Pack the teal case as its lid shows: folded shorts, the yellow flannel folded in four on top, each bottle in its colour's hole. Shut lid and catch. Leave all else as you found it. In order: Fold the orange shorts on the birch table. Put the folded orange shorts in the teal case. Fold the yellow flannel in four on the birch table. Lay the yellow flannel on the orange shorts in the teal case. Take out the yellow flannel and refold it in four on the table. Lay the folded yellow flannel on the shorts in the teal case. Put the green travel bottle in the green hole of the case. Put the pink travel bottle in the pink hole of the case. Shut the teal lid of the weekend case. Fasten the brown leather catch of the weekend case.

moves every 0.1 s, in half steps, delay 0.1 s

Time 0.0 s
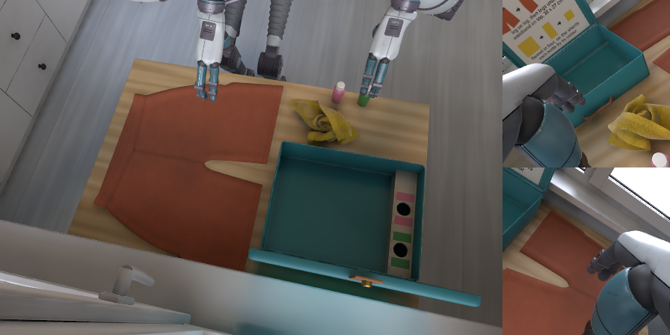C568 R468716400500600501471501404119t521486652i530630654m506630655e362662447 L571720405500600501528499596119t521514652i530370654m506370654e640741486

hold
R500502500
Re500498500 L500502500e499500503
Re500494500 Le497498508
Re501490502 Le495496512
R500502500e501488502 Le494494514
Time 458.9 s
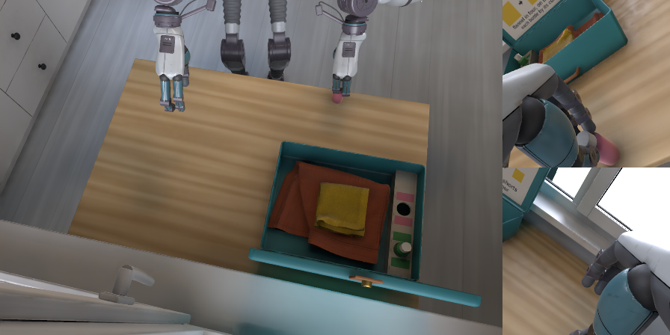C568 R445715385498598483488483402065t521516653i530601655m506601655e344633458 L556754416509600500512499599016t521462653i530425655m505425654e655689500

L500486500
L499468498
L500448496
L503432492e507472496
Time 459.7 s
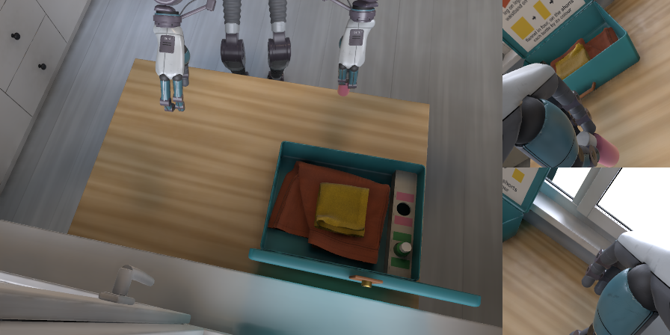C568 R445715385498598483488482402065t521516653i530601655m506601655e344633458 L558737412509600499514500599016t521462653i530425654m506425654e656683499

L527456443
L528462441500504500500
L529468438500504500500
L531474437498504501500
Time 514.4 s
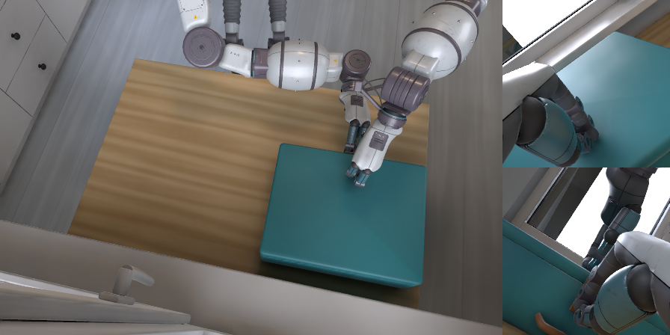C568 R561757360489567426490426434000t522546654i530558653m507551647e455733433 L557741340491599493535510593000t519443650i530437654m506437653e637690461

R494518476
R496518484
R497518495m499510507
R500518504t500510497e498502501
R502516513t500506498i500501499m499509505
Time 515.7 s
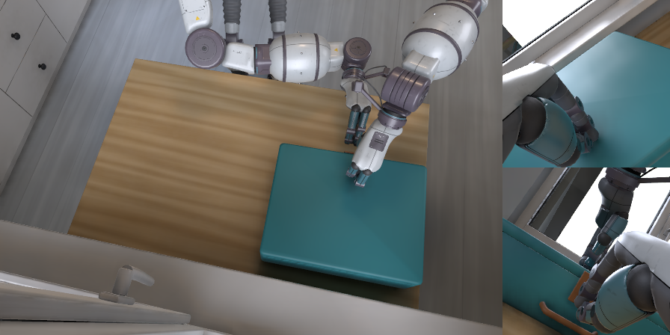C568 R563757372489567426490425434000t520551653i530564655m506562654e456736435 L557741340491599494535509593000t519443650i530437654m506437653e637690462

R506500512t501502499i500499500 L503552505
Rt501503499
hold
Ri500498499
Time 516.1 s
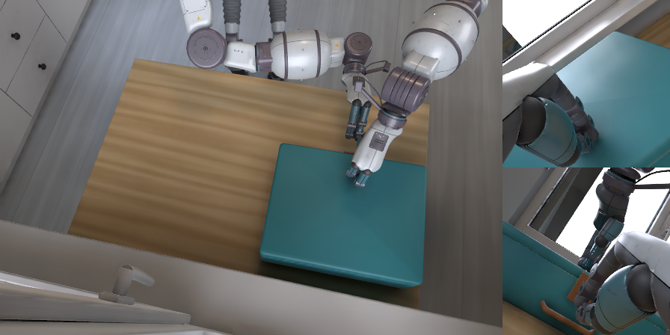C568 R564756375489567426490425434000t521550653i530565655m506563654e457737436 L557741340491599494535509593000t519443650i530437654m506437653e637690462

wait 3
R504506494
R504508491
hold
R502508495
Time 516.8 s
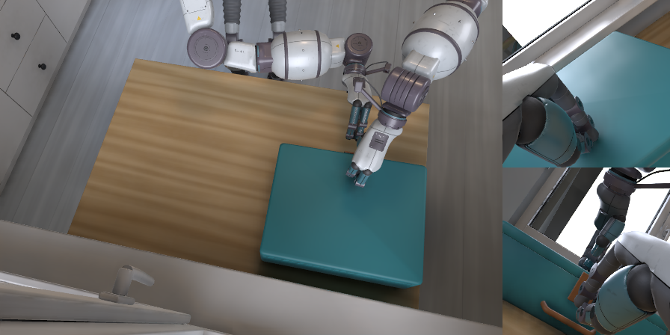C568 R564756375489567426490426434000t521550653i530564655m506563654e457736436 L557741340491599494535509593000t519443650i530437654m506437653e637690462

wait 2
R501504497 L503538505
R501502502 L503522505
R495496507t501501500i500501500m500502501 L503496505
R488488515t501499500i500502500m500503501e485510506 L503466505i498521490
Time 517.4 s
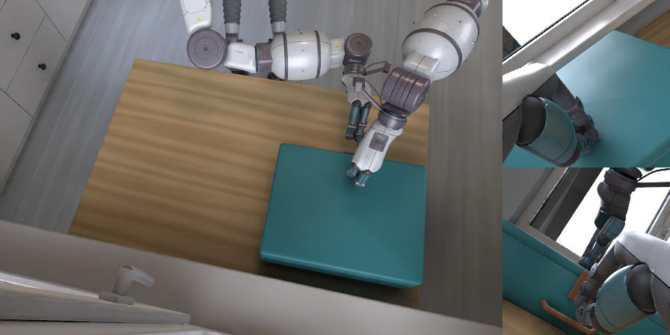C568 R564757375489567426490426434000t521550653i530564655m506563654e457737436 L557741340491600495535507593000t519443650i530437654m506436653e637690461

R477478521503498501500t500494500i500507500m500508501 L502440504t505483493i498514493m500506497
R466472526506496499500t500498500i500502500m500503500 L500430504t504497499i499504497m500500499
R461468525506494499500t500496500i500505500m500505500 L501444506t503511503i500491501m500493501
R460472523506496499500t501499500i499501500m500502500 L505456504t503508503i501496500m500496501e504478498
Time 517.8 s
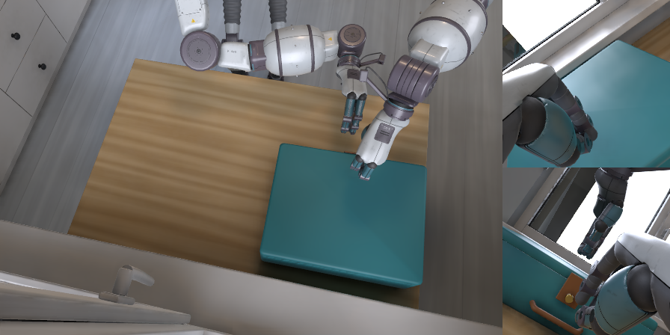C568 R559752380491569428491427432002t521547653i531569655m506569655e452738436 L558730341491600497535506593000t518444650i530435654m506435654e638687461

R461474520504496500500t501495500i499505500m500506500 L506464504t503511503i500494501m500494501e505478502
R461474520505496502500t501498500i500501500m500502500 L507470505t501505501i500498500m500498500
R460474518505496502500t500496500i500504500m500504500 L506472508t500506500i500495500m500495500
R456476516504496500500t500499500i500502500m500501500e456494493 L506474508500498500500t500502500i500499500m500499500
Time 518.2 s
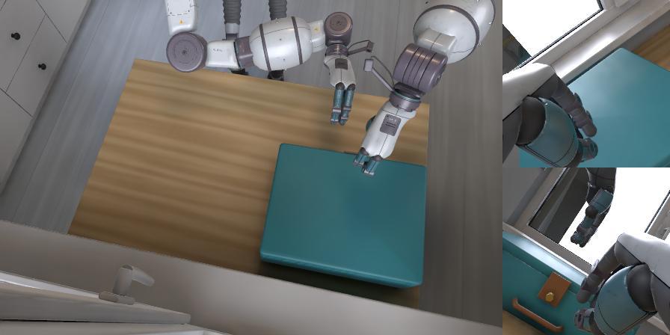C568 R551746384493571430494430429009t522543653i530572655m506573654e442738435 L559723342491600497535506593004t521454653i530429655m506430654e639683462

R453478513506498499500t500495500i500505500m500505500e452492493 L510474511497494499500t500504500i500496500m500496500
R450478512507498501500t500498500i500502500m500501500e452492493 L514476515497492499500t500502500i500499500m500498500
R449476510507498501500t500495500i500504500m500504500e449494497 L523476519496490497500t500505500i500495500m500495500
R446478510509498500500t500498500i500501500m500501500e448494500 L527478522496490497500t500502500i500499500m500499500
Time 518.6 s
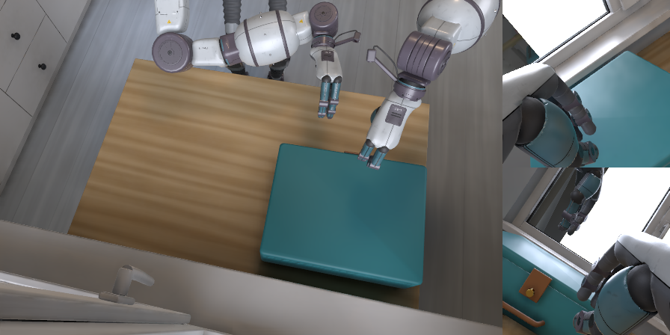C568 R541741387495574433496433426016t521540653i530576655m506576654e432736434 L561717345492600495531507595011t521458653i530426655m506426654e641681464

R446476508509498500500t500495500i500505500m500505500e446492501 L529476526495490498500t500504500i500496500m500496500
R446480508509498500500t500499500i500502500m500502500e446492501 L533480528497490499500t500501500i500499500m500499500
R445482506507498501500t500496500i500505500m500505500 L533482530497490499500t500505500i500495500m500495500
R445482506507498501500t500499500i500501500m500501500 L535484529496490497500t500502500i500499500m500499500
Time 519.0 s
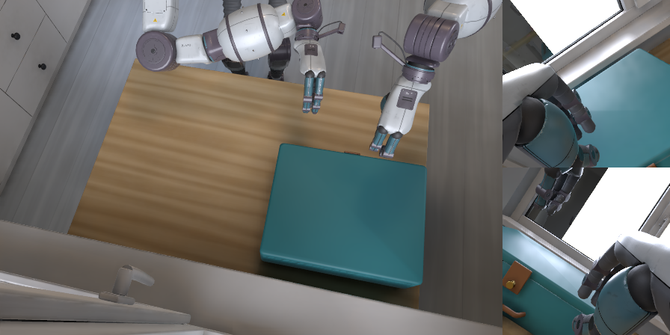C568 R530737389497578438497438422023t521536653i530580654m506580654e421735434 L568713350494599492524510596018t521461653i530423655m506423654e645678471

R445482506507496501500t500495500i500504500m500505500e443492507 L533486530496492497500t500505500i500496500m500496500
R444482504508496498500t500498500i500501500m500501500e443488507 L533488530496492497500t500501500i500499500m500499500
R444484504508498498500t500495500i500504500m500504500e441486508 L533488528497490499500t501504500i500495500m500495500
R444484504509498500500t500499500i500501500m500501500e445488510 L528492528496490500500t501501500i500498500m500498500
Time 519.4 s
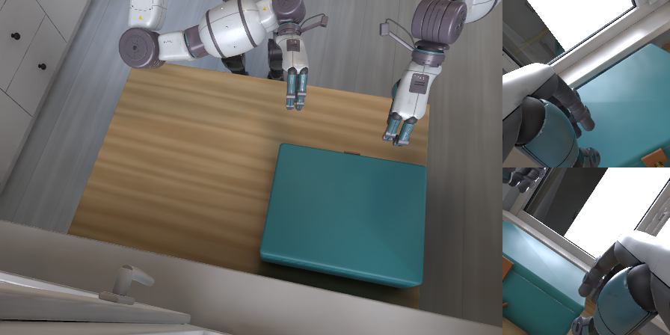C568 R519733390499581442499442419030t521533653i530583655m505583654e409733435 L575710356496599488518513597025t521465653i530420655m506419654e650676479

R444486504507498501500t500496500i500505500m500504500e445488510 L525492527496492500500t500504500i500495500m500495500
R444488504507498501500t500499500i500501500m500501500e446490512 L524496526497494499500t500502500i500499500m500499500
R445488503507498501500t500495500i500505500m500504500e446488514 L521494523497494499500t500505500i500496500m500496500
R445488501507500501500t501498500i500501500m500501500e446486517 L521496523497494499500t500502500i500499500m500499500
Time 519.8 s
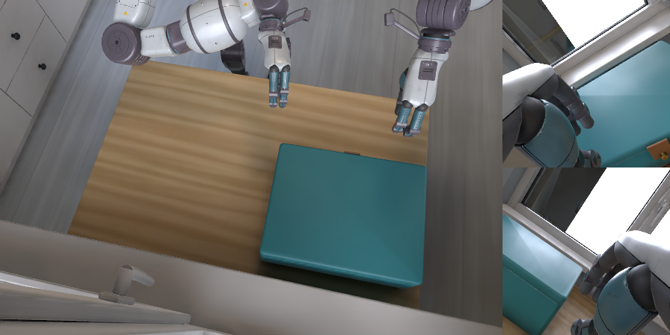C568 R507730391500584446500446416036t521530653i530586655m505586655e398731437 L580708361497599485513515598032t521468653i530416655m506415654e653674487

R444488500507500501500t501495500i500504500m500505500e444484518 L519496524496494500500t500505500i500496500m500496500
R444488500507500501500t500499500i500501500m500501500e444484518 L522496525t500501500i500499500m500499500
R445490501507498501500t500496500i500504500m500505500e442482519 L521496523498496501500t500505500i500496500m500495500
R444490500506498499500t500499500i500501500m500501500e442482523 L519496524496494502500t500501500i500499500m500499500
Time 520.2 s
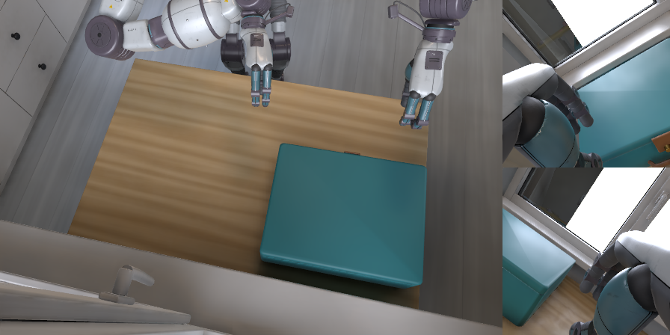C568 R496728391500587450501450413043t521526653i530590655m505590655e386727441 L584707366498598482509518598039t521472653i530413655m506412654e656672493

R443490498509498500500t500495500i500504500m500505500e440480524 L518498522496494500500t500505500i500495500m500496500
R443490498t500498500i500501500m500501500e443478525 L516498523496494500500t500501500i500499500m500499500
R445492497507500501500t500495500i500504500m500504500e443476525 L515498521497494499500t500504500i500495500m500496500
R447494498507500501500t500499500i500501500m500501500 L515500521498496501500t500501500i500499500m500499500
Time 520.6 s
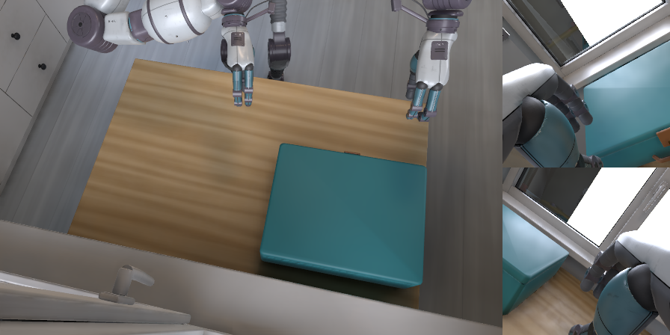C568 R486726391500589454502454411050t521523653i530593655m505593655e374723445 L588706370498598479506521598045t521475653i530409655m506409654e658670500

R455496496506498499500t500496500i500505500m500504500 L512500519498496501500t500505500i500496500m500496500
R468498499504498500500t500493500i500507500m500506500 L509502513t500507500i500494500m500493500
R482498500t500490500i500510500m500510500 L504500507t501510500i500490500m500490500
Rt500489500i500511500m501511500 Lt501511500i500489500m500489500
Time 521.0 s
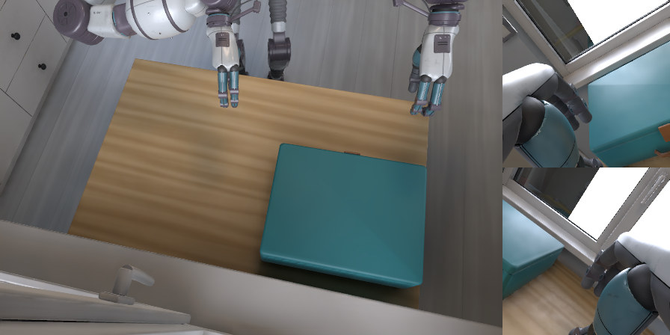C568 R476725391501591458503458409061t521518653i530599655m505599655e365720451 L590706374498597478503522597056t521480653i530404655m506403655e659669505

Rt500489500i500511500m501511500 Lt500512500i500489500m500489500
Rt500488500i500511500m500511500 Lt500512500i499489500m500489500
Rt500488500i500511500m500511500 Lt500512500i499489500m500489500
Rt500488500i500511500m500511500 Lt500511500i500489500m500489500
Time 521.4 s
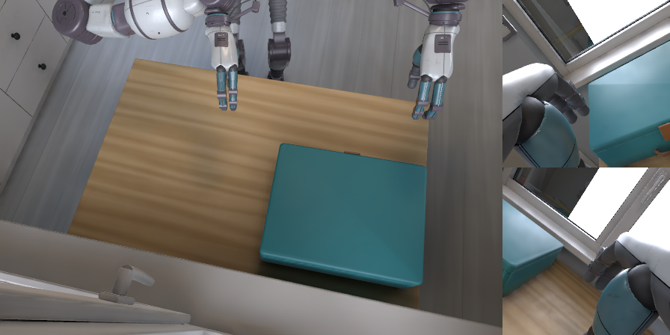C568 R476725391501591458503458409089t521504653i530613655m506613655e364719451 L590706374498597478503522597084t521494653i530390655m506390655e659669506

Rt500489500i500511500m500511500 Lt500511500i500489500m500489500
R499498503t501489499m500511500 Lt500511500i500490500m500488500
R497496504t501492499i500506499m500509500 Lt500511499i500490499m500489500
Ri500505499
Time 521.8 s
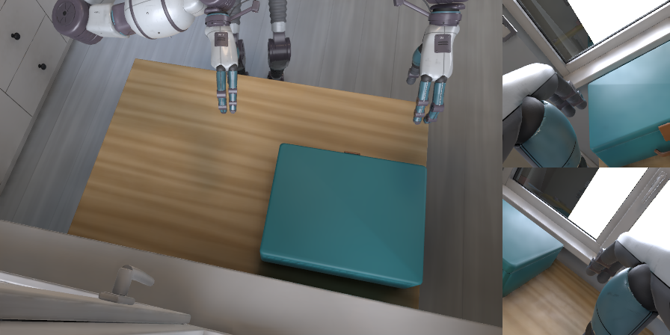C568 R476725391501591458503458409117t521489653i530626655m506626655e364719451 L590706374498597478503522597113t521509653i530375655m505375655e659669506

hold
hold
hold
hold
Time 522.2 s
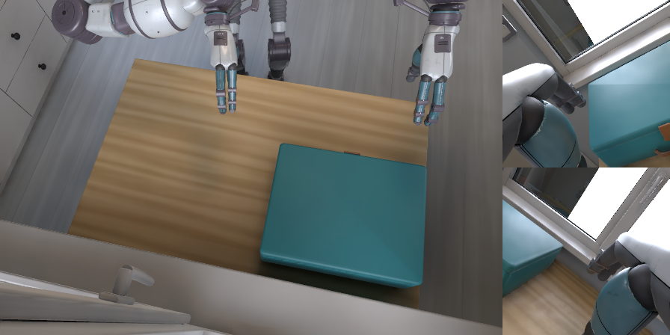C568 R475725391501591458503458409119t522486652i530628654m506630655e364719451 L590706374498597478503522597119t521514652i530373654m505370655e659669506

hold
hold
hold
hold
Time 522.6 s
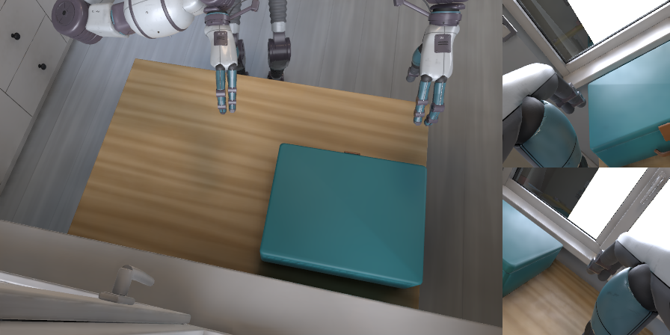C568 R475725391501591458503458409119t522486652i530628654m506630655e364719451 L590706374498597478503522597119t521514652i530373654m505370655e659669506

hold
hold
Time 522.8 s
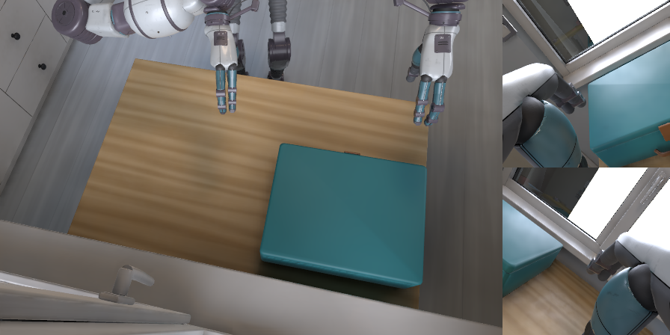C568 R475725391501591458503458409119t522486652i530628654m506630655e364719451 L590706374498597478503522597119t521514652i530373654m505370655e659669506

hold
hold
hold
hold
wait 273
done
